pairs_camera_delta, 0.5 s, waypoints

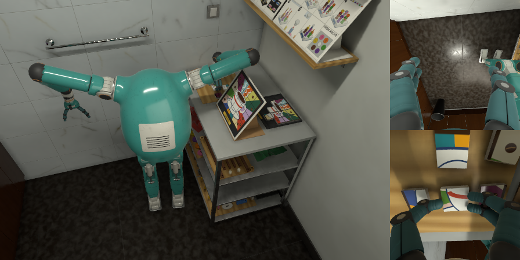R 143 -296 1973, -1 69 72, 28 70 -66, 41, tips 0 -29 130, 12 29 131, -12 29 131. L -775 -84 1870, -1 69 72, 99 -10 11, 126, tips 0 75 145, 12 -74 147, -12 -74 147. Base. Camera 2109, 1 -69 -72

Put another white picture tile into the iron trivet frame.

R: position x=+89 y=-26 z=-1 rotation rx=-0.2 ry=+0.3 rz=-0.3 grip=-15 thumb thumb_x=+0 thumb_y=+7 thumb_z=-3 index index_x=+0 index_y=-7 index_z=-2 middle middle_x=+0 middle_y=-6 middle_z=-2 | L: position x=+0 y=+0 z=+0 | base forward=+0 left=+0 turn_left=+0.0
